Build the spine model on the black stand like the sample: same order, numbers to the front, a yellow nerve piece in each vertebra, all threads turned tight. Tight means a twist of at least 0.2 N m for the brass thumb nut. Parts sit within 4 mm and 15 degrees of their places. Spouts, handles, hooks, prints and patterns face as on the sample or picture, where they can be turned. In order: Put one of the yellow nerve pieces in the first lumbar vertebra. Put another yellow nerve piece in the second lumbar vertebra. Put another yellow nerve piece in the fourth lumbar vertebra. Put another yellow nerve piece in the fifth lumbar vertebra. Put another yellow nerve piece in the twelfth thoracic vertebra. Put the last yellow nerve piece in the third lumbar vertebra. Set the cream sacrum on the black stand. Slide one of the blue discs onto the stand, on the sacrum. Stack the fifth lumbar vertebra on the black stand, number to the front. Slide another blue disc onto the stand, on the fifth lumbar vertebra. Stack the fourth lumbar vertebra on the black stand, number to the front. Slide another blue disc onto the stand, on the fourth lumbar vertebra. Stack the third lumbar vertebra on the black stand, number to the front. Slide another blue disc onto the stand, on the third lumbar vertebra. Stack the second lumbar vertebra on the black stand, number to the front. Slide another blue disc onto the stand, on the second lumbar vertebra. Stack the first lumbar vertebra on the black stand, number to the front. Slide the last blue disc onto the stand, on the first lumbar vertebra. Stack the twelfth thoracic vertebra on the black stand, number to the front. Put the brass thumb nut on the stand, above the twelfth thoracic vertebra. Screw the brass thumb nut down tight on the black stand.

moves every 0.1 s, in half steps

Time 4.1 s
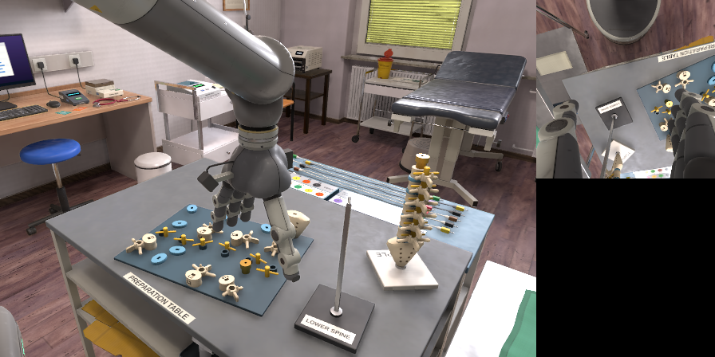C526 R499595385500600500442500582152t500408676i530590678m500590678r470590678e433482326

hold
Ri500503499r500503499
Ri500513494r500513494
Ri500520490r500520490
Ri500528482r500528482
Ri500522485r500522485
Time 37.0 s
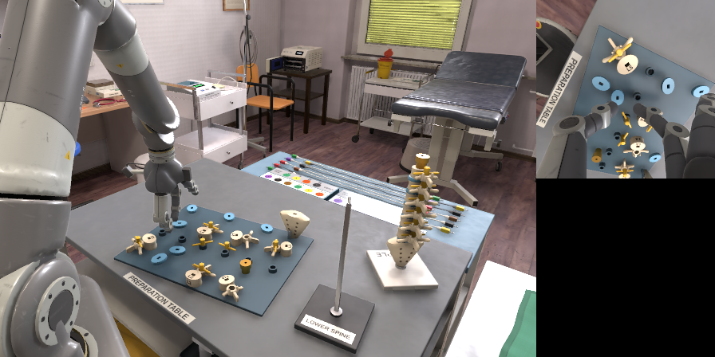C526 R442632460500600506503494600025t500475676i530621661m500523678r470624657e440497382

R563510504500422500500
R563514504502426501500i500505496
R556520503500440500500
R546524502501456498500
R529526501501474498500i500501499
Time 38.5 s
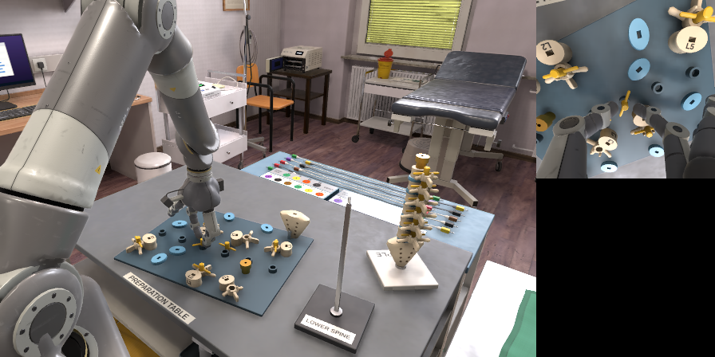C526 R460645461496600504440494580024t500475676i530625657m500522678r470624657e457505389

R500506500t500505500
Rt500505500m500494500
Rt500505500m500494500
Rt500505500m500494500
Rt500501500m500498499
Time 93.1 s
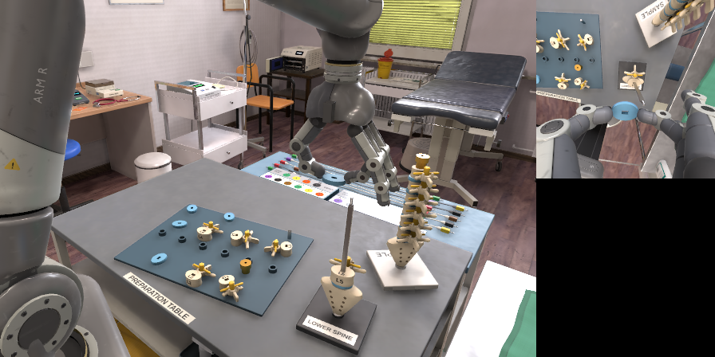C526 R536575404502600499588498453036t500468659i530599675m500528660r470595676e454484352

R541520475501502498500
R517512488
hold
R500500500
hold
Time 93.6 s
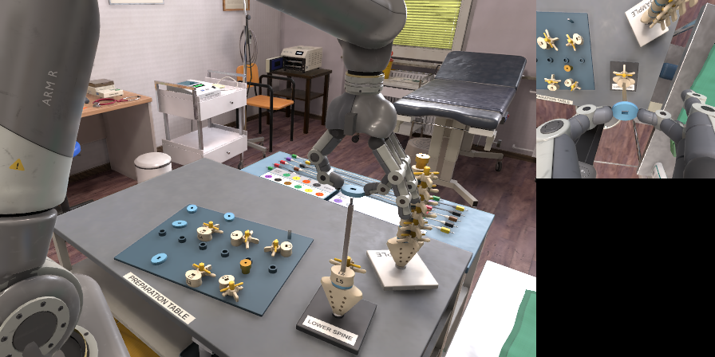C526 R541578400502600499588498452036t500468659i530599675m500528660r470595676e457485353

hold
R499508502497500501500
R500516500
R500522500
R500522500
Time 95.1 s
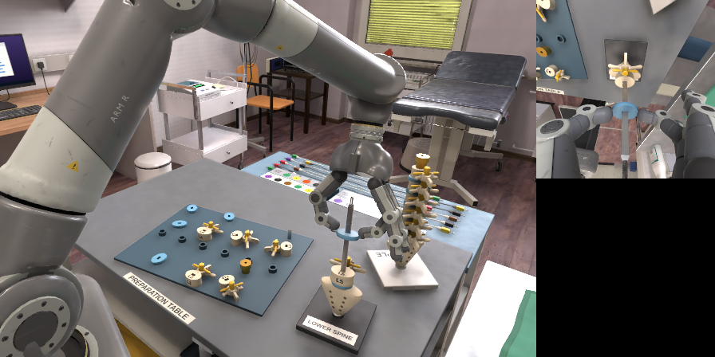C526 R541603401485594468588498453036t500469659i530599675m500528660r470595676e471500374

R502552501480500510500
R502548501491500505500
R500552500
R500558500
R500548500500504500500
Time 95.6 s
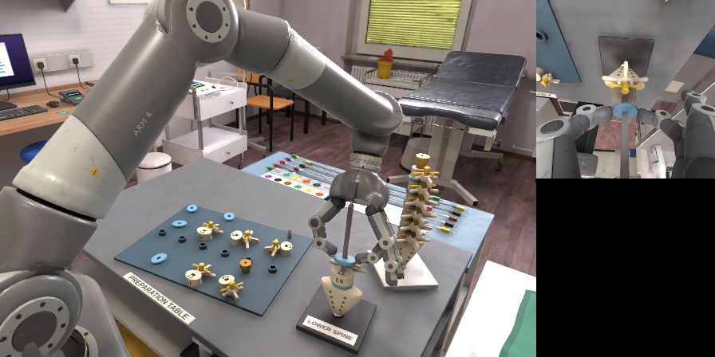C526 R542617401482591462588498453036t500469658i530599675m500528660r470594677e477510383

R500532500500510500500
R501522498500510500500
R501516498500508500500
R500510500
hold
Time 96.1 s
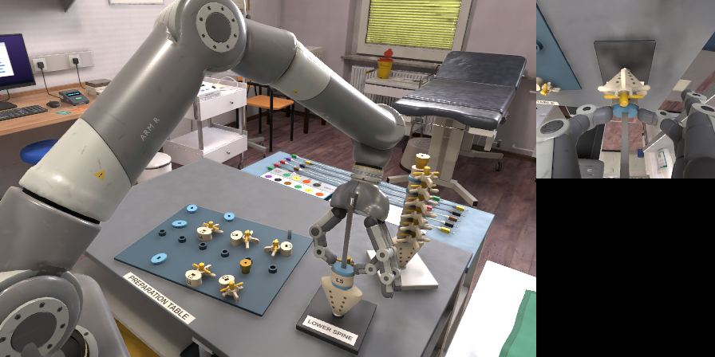C526 R542622401479590463585498447036t500469658i530599675m500528660r470594677e480513384

hold
Rt500509498i500502499m500484496r500502499
Rt500498509i500508495m500499509r500510495
Rt500469521i500513492m500530520r500517491
Rt500445518i500521485m500557517r500522487
Rt500448510i500519486m500559508r500519487
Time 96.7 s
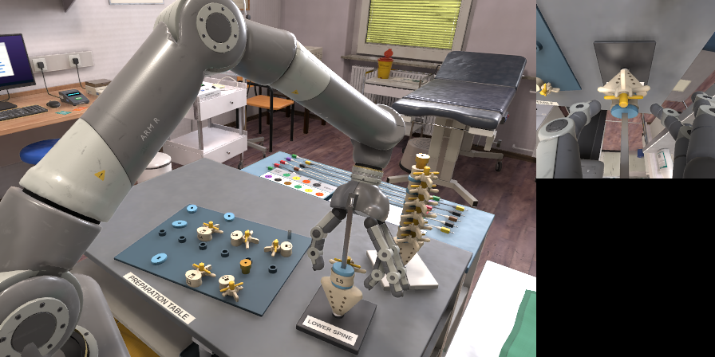C526 R542622401479590463585498447109t500434680i530615665m500566682r470613666e480513384

Rt500466499i500514489m500537498r500515489
Rt500483496
Rt500491497r500505496
hold
R503496504t500507499m500492500
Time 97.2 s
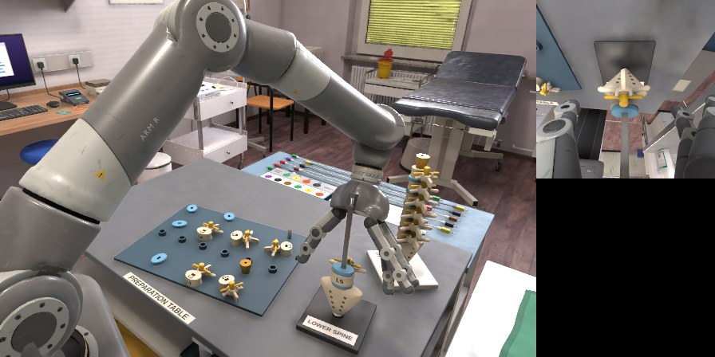C526 R542622401479590463585498447152t500409676i530625657m500590678r470625657e480513384

R505492512t500511500m500488500
R508488524t500512500m500489500
R510484538t500509499m500490499
R502482550t500507499m500490499
R492480558t500506499m500489499
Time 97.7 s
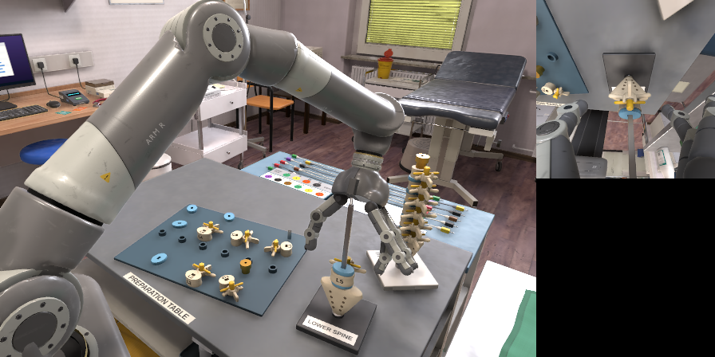C526 R543618411479590463585498447124t500424676i530625657m500571678r470625657e481516387

R478480563t500506500m500488500
R465482567500502500500t500507500m500487500
R454486567500504500500t500508500m500487500
R447490563500506500500t500508500m500488500
R442494561502506501500t500509500m500488500
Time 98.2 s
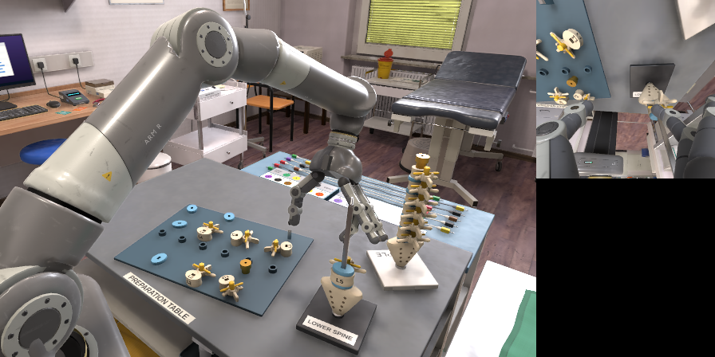C526 R531614429478590463583497444096t500433676i530625657m500553678r470625657e476519393

R439496557502506501500t500509500m500488500
R435498555500506500500t500509500m500488500
R433500554500506500500t500510500m500495500
R433502552500508500500t500510500m500496500
R433504547500508500500t500510500m500498500
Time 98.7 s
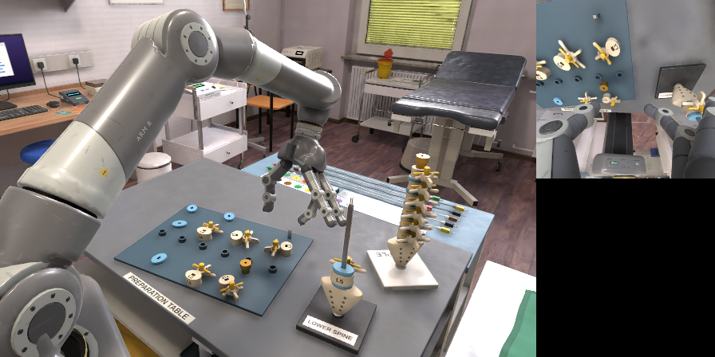C526 R513614444476591465579497439072t500446676i530625657m500541678r470625657e468519397

R431506546502508501500t500511500
R429508545502508501500t500501500
R430510544500508500500t500504500i500498502m500491499r500498501
R428514543500506500500t500503500i500500499m500499500r500500499e465510521
R428516543500506500500t500505500r500501499
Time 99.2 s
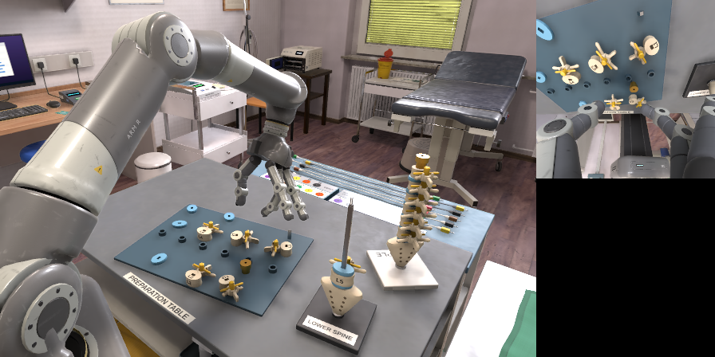C526 R493617456474591466575497434060t500453676i530623658m500536678r470623658e459520402

R429516541500508500500t500505500i500500499
R430518539502508501500t500504499i500502498m500496499r500500501
R428524538502508501500t500503500i500503497m500501500r500499501
R429528537500506500500i500503497
R430532535500506500500r500500499
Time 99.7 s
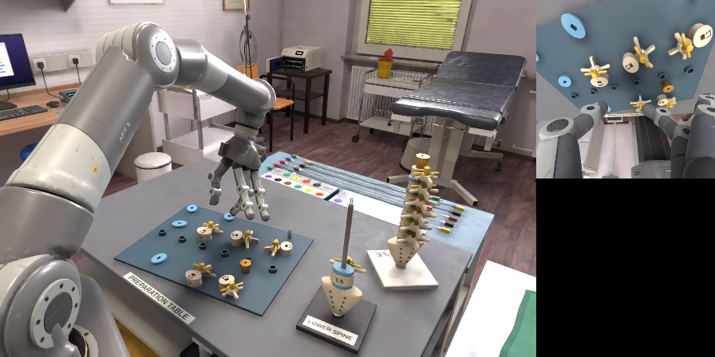C526 R474623467472591468570496429057t500458676i530619662m500538678r470622659e451524407

R435538533502506501500i500503497r500503497
R441544529502504501500i500503497
R453546524502504501500i500503497
R468546516
R483538507
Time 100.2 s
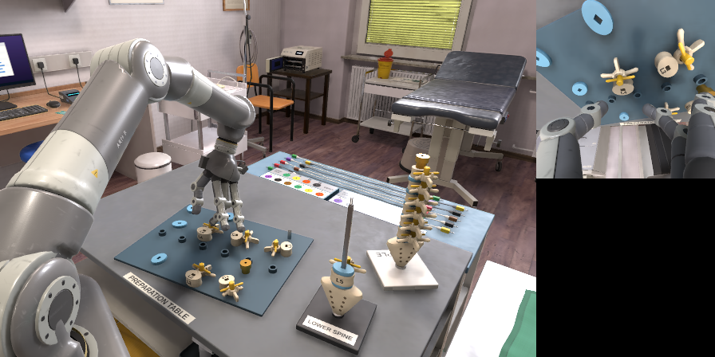C526 R461635473471591469568497427058t500458676i530616665m500539678r470622659e446531411

R494528504
R497516501500502500500i500506495
hold
hold
Ri500505496
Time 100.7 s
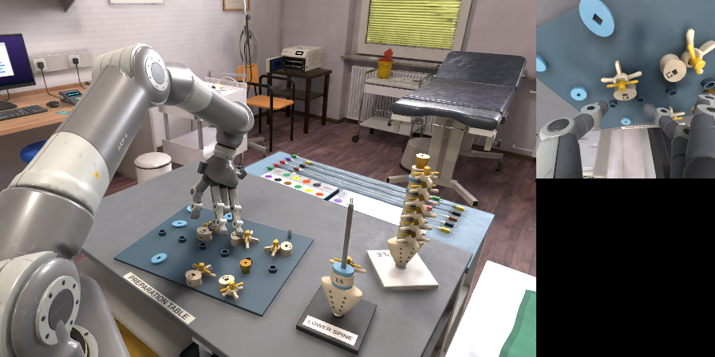C526 R460638473470591469567497426058t500458676i530618663m500539678r470622659e445533413

Ri500505496
R500508500i500505496
R500520500i500504496
R500528500i500503497
R500530500
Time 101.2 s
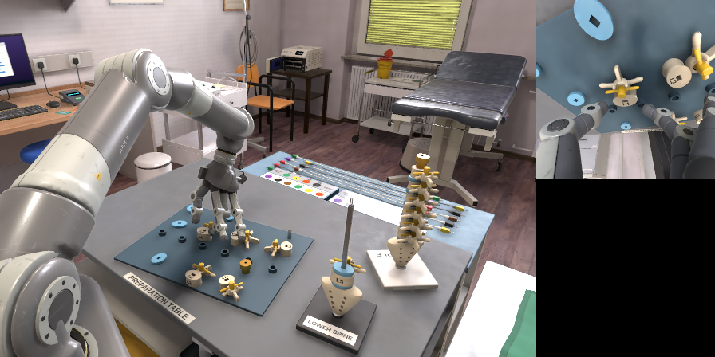C526 R460643473470590469567497426058t500458676i530624658m500539678r470622659e445535413

R501530498
R503526499
R500516500t500509500m500492500r500502498
R500508500t500501500m500499500
Rt500505499i500497502m500493499r500501499
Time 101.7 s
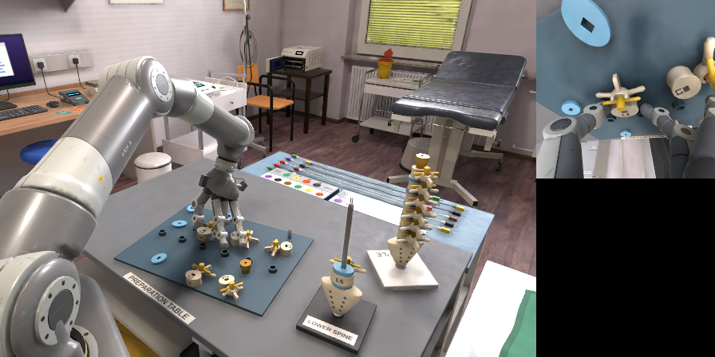C526 R460648473470591469567497426050t500462676i530624657m500535678r470622660e446538415

R500500500t500506500i500501500m500496500r500503497
Rt500505500
Rt500505500m500496501
R500500500t500501500m500499500
Rt500505499i500497503m500492498r500502498
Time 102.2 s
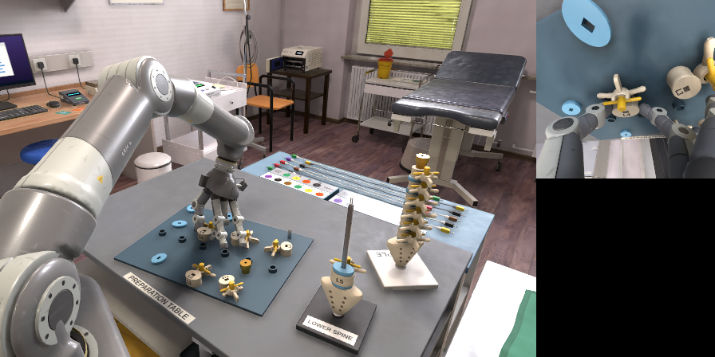C526 R460648473471591470567497426043t500466676i530625657m500532678r470621660e446538415

R500488500t500509497i500493506m500485495r500498502
R500468500t500512497m500482495r500494505
R504436495i500492506m500484496r500492506
R509406491500498500500t500512497i500492506m500483496r500492506
R520386481i500492506r500493505
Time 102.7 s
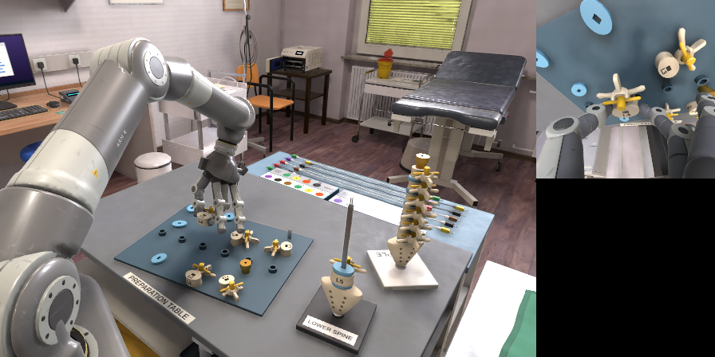C526 R461632472471591470568497426040t500467676i530614665m500530678r470612667e445530411

R535380470i500492505m500483495r500494504
R547382458i500492505r500495503
R556390449497498501500i500492505r500496502
R566396443497496501500i500492505r500496502
R573404438i500492505r500495503
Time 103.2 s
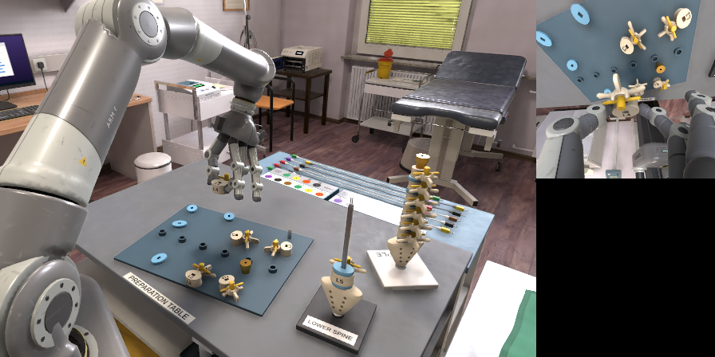C526 R476602459471591470569497427040t500467676i530602673m500530678r470605672e449513399

R578412431i500494503r500494503
R580420428497498501500
R585426426497496501500
R589432423i500498501r500497501
R590438421498498499500i500497501r500496501
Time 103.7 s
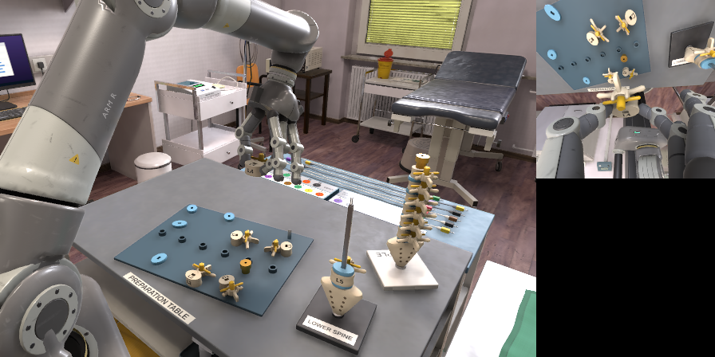C526 R499581439472591469570497428040t500467676i530597676m500530678r470598675e457502386

R590446419498496499500
R594452417
R597456416
R598464414
R598474414498498499500
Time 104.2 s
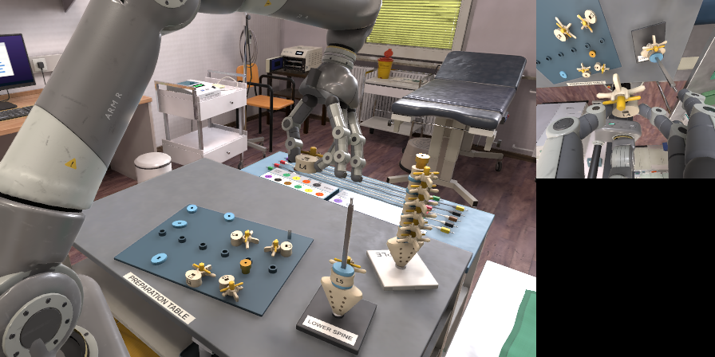C526 R525569416472591468571497430040t500467676i530594676m500530678r470595676e466499377

R592488420
R582504429
R560516445498498499500
R535526468
R514526489
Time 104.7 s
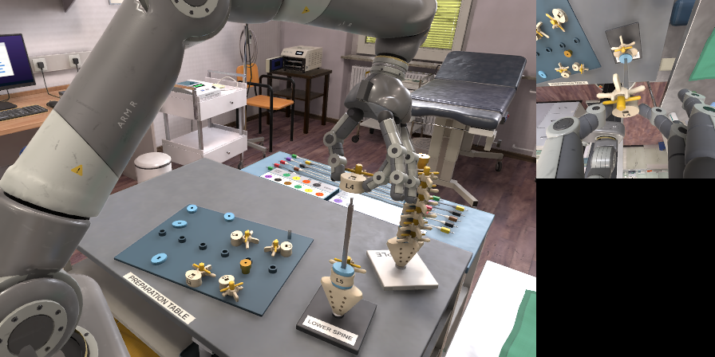C526 R542572402473590467572497431040t500467676i530594676m500530678r470595676e476502374

hold
R500502500500500500500
hold
hold
R499506497502500496500
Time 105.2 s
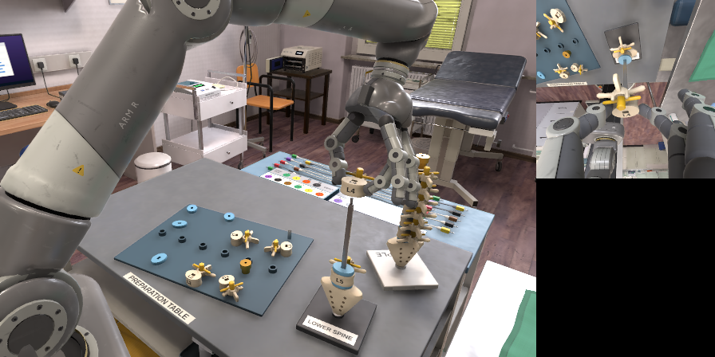C526 R542573402473591467572496431040t500467676i530594676m500530678r470595676e476502374

R497514496504500495500
R497518496
R500520500501500498500
R501520503
R500520500
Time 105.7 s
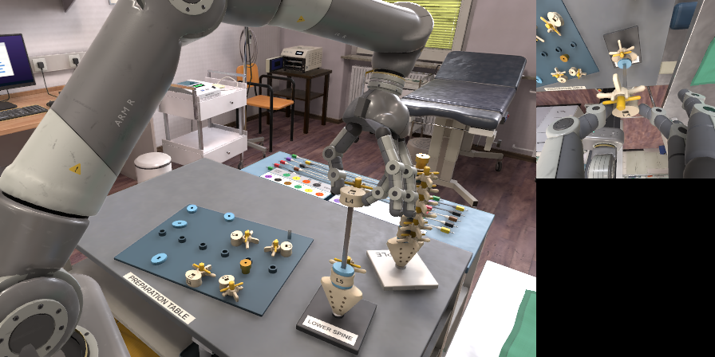C526 R542579401475592469572496430040t500467676i530594676m500530678r470595676e475501373

R500520500
R500526500
R500538500
R500554500e501510516
R500570500
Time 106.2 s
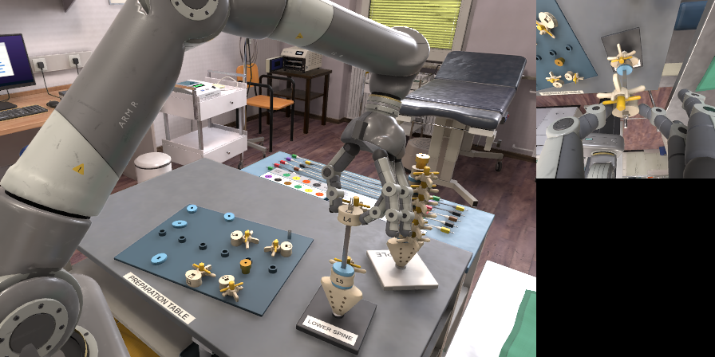C526 R542590401475592469572496431040t500467676i530594676m500530678r470595676e475503376

R500584500
R501586498
R501580498
R500566500
R500550500501498498500
